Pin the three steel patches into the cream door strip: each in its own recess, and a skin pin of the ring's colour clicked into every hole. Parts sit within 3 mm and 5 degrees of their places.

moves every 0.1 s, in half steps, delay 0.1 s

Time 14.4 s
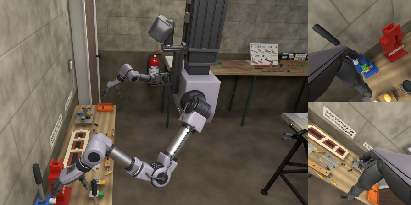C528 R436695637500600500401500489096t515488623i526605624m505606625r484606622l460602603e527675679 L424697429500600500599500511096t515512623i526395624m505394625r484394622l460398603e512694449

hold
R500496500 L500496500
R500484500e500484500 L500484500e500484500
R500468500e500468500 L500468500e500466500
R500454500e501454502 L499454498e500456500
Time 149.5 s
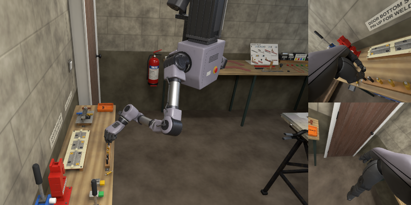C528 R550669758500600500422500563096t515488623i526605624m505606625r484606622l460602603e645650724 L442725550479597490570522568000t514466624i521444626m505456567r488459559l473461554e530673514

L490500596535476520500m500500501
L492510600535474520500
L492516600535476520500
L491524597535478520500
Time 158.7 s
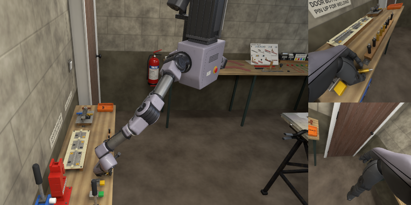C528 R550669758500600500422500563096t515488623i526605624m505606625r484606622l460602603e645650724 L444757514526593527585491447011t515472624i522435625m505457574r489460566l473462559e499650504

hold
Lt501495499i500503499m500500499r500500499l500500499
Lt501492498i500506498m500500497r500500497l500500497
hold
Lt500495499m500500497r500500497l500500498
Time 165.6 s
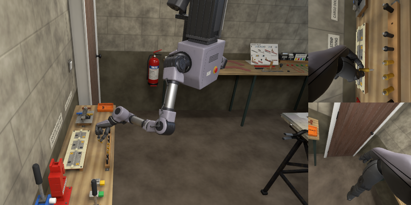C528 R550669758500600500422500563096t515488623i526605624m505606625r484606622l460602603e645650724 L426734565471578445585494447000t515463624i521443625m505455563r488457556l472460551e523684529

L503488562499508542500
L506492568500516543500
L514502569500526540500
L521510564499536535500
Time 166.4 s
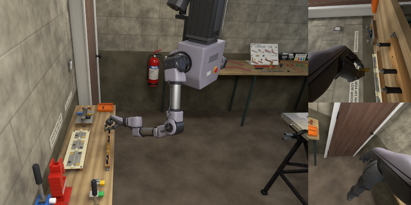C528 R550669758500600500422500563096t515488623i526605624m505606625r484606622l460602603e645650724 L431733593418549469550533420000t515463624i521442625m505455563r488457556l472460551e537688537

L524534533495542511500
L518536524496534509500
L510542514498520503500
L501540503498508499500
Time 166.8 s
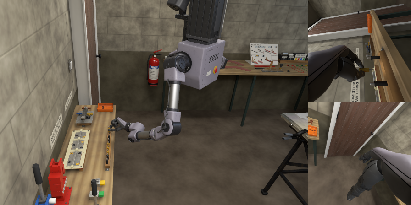C528 R550669758500600500422500563096t515488623i526605624m505606625r484606622l460602603e645650724 L436740601409541492523533408000t515463624i521443625m505455563r488457556l472460551e532685531

L498524499t503490497i499509497
Lt503491497i499508497
Lt503495498i500505498m500500501r500500501l500500501
Lm500500502r500501502l500501502
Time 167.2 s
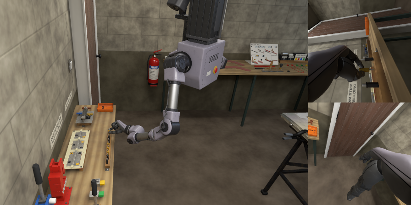C528 R550669758500600500422500563096t515488623i526605624m505606625r484606622l460602603e645650724 L436744601409541493522532408000t515463624i521442626m505455563r488457556l472460551e530686532

Lm500501503r500501503
Lt501494499l500501502
hold
hold
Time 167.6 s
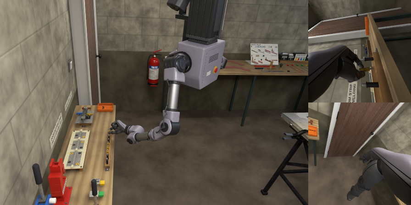C528 R550669758500600500422500563096t515488623i526605624m505606625r484606622l460602603e645650724 L436744601409542493522532408000t516464624i521442625m505456566r488458559l473461553e530686532

L498502499493500500500
L498504499485500497500
L500506500489500498500
L500508500496500499500
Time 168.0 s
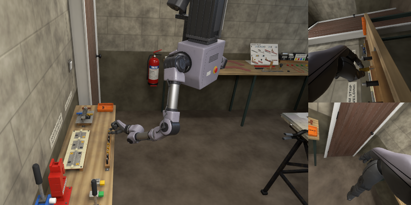C528 R550669758500600500422500563096t515488623i526605624m505606625r484606622l460602603e645650724 L436744601410542491522527406000t516464625i521442625m505456566r488458559l473461554e530686532

L500506500
hold
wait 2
L500502500
L500506500
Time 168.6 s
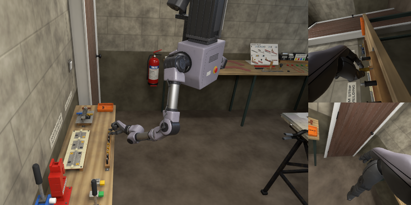C528 R550669758500600500422500563096t515488623i526605624m505606625r484606622l460602603e645650724 L436746601410542490522525406000t516464625i521442625m505456566r488458559l473461554e530686533

L500508500
L500508500
L500508500
L500508500
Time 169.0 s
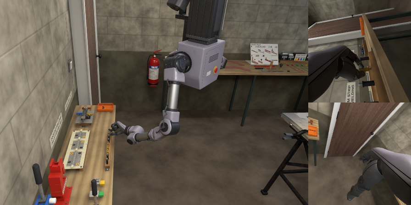C528 R550669758500600500422500563096t515488623i526605624m505606625r484606622l460602603e645650724 L436747600410542490522525406000t516464625i521442625m505456566r488458559l473461554e530687533

L500506500
hold
hold
Lt500494498m500500501r500500501
hold
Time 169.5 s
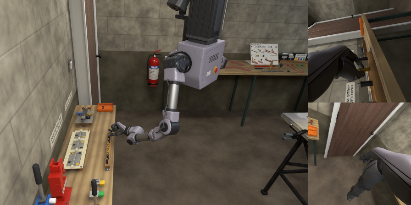C528 R550669758500600500422500563096t515488623i526605624m505606625r484606622l460602603e645650724 L436748600410542490522525406000t516464625i521442625m505456566r488458559l473461554e530687534

Lt500497499i500502499
L500502500t501500500i500501500m500500499r500500499
L500504500t501501500i500499500
Lt501501500
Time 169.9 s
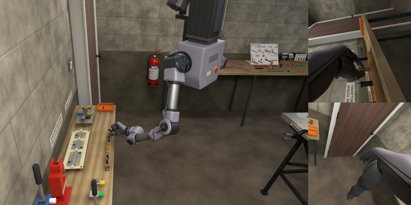C528 R550669758500600500422500563096t515488623i526605624m505606625r484606622l460602603e645650724 L436748601410542490522525406000t515464624i521441625m505456567r488458560l473461554e530687534

Lt500501500i500499500
Lt500502500i500499500
L509498501t500505500i500496500m500500501r500500501
L525494502t500507500i501495500m500500504r500501504l500501503
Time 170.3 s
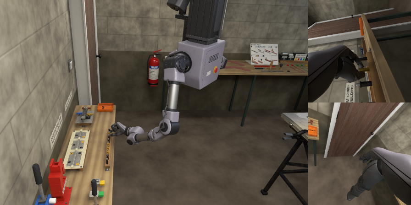C528 R550669758500600500422500563096t515488623i526605624m505606625r484606622l460602603e645650724 L436749601410542490522525406003t516466625i522440626m505456566r488458558l473461554e530687534

L529484503m500500506r500501505l500501504
L519472503t499502500i500499500m500500506r500501505l500501504
L509464501m500500504l500500503
L503466499r500500502l500500502
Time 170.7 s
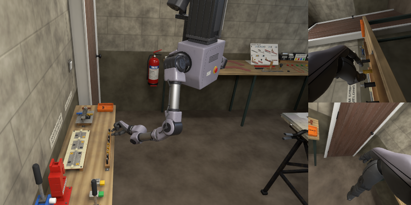C528 R550669758500600500422500563096t515488623i526605624m505606625r484606622l460602603e645650724 L441745601410542490522525406011t515472625i522435626m505457571r489460563l473462557e534686532

L500476500m500500501
L499488502m500500501r500500501
hold
hold
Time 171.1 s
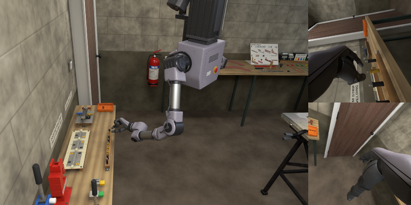C528 R550669758500600500422500563096t515488623i526605624m505606625r484606622l460602603e645650724 L441740601410542490522525406010t515472625i522436625m505457574r489460565l473462559e535685530

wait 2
Lt500501500i500498501m500500501
Lt500510502i501488503m500499512
Lt500524502i502473502m500488533
Lt500534499i503467499m500458546
Lt500530497i503472496m500445536
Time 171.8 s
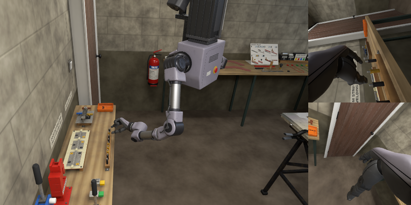C528 R550669758500600500422500563096t515488623i526605624m505606625r484606622l460602603e645650724 L441740601410542490522525406040t515488627i524415629m505451599r489460566l473462559e535685530

Lm500452516
Lm500474502
hold
hold
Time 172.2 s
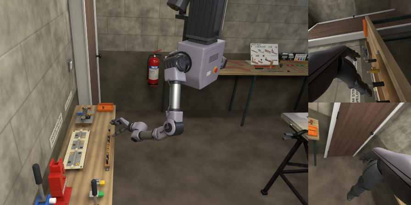C528 R550669758500600500422500563096t515488623i526605624m505606625r484606622l460602603e645650724 L441740601410542490522525406096t515511623i526394624m505396626r489460566l473462559e535685530

L498498496510488492500t500493501i499506501m500503500
L494496494520474484500t500490501i499509501m500507500
L492496495528464480500t500488501i499511501m500510500
L490494493533458479500t500489500i499510500m500511500
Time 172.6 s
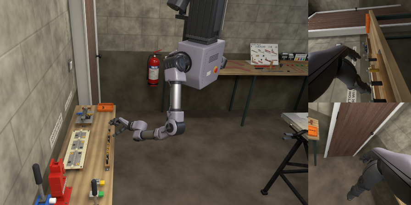C528 R550669758500600500422500563096t515488623i526605624m505606625r484606622l460602603e645650724 L440740600415550483536532412088t515504624i525402625m505399625r489460566l473462559e538686532

L489494491534456477500t500489500i499510500m500511500
L490494489534454474500t500489500i499510500m500511500
L490496489533456476500t500489500i499510500m500510500
L490496489531458478500t500489500i499511500m500510500
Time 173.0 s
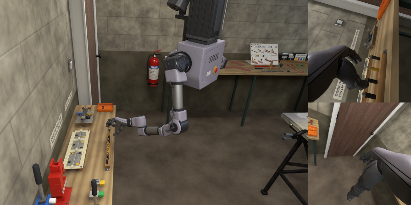C528 R550669758500600500422500563096t515488623i526605624m505606625r484606622l460602603e645650724 L439739598434570474568541439060t515490624i524415626m505414625r489460566l473462559e544690543

L489494488529458478500t500490500i499511500m500511500
L490494489529460478500t500491500i499511500m500511500
L490494489531458478500t500491500i499506500m500511500
L489496488533456476500t500498500i499506500m500505500
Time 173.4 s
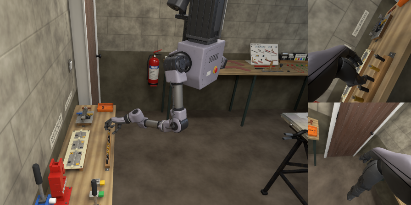C528 R550669758500600500422500563096t515488623i526605624m505606625r484606622l460602603e645650724 L438739595455586476588538472035t515478624i523429626m505427625r489460566l473462559e546693552

L487496487533456476500t500497500m500505500
L488496485534454474500t500498499i500503499m500502499
L490502486530458476500t501492499i500504499m500504499r500500498l500500498
L492512487526464479500t500499500i500501500m500501500r500501500l500501500
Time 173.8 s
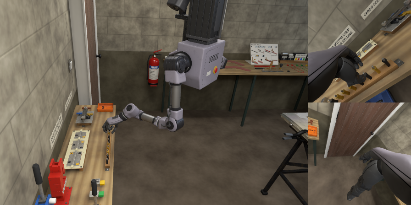C528 R550669758500600500422500563096t515488623i526605624m505606625r484606622l460602603e645650724 L436739593476596487597525507026t515474624i522433625m505433625r489460566l473462559e540694557

L494524491516476487500t500499500i500501500m500501500
L496534495506490494500t500502501i500498501m500499501r500500501l500500501
L500540500i500499500
L500536500t500501500
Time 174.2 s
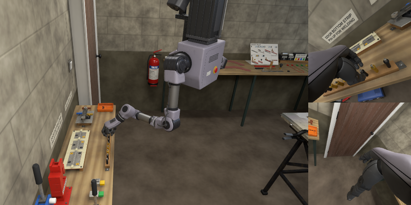C528 R550669758500600500422500563096t515488623i526605624m505606625r484606622l460602603e645650724 L435745592488599497595512527023t515472624i522434625m505434625r489460566l473463559e534695557

L500522500
hold
hold
hold
hold
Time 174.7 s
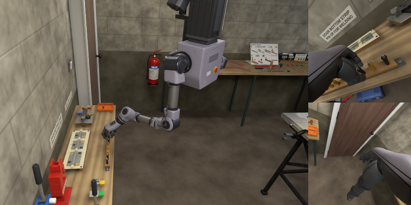C528 R550669758500600500422500563096t515488623i526605624m505606625r484606622l460602603e645650724 L435749591488599497595513527024t515473624i522434625m505433626r489460566l473462559e534695558

Lt500497500i500503500m500504499
Lt500495500i500504500m500506499
Li500504500m500505500
Lt500496500i500504500m500504500
Lt500496500i500504500m500504500
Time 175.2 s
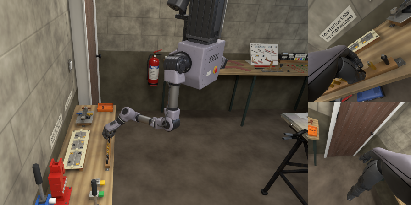C528 R550669758500600500422500563096t515488623i526605624m505606625r484606622l460602603e645650724 L435749591488599496595513527015t515468624i522438625m505439625r489460566l473462559e534695558

Li500504500m500505500
Lt500496500i500505500m500505500
Lt500496500i500505500m500505500
Lt500501500i500505500m500501500
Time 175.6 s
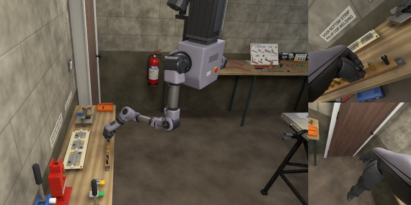C528 R550669758500600500422500563096t515488623i526605624m505606625r484606622l460602603e645650724 L435749591488599496595513527007t515465624i521442625m505444625r489460566l473462559e534695558

Lt500493497i500503498m500503498
Lt502479492i499508496m500509495r500500498l500500498
Lt504469486i499512494m500513493r500500497
L500488500t503476491i499510496m500511495r500500497l500500497
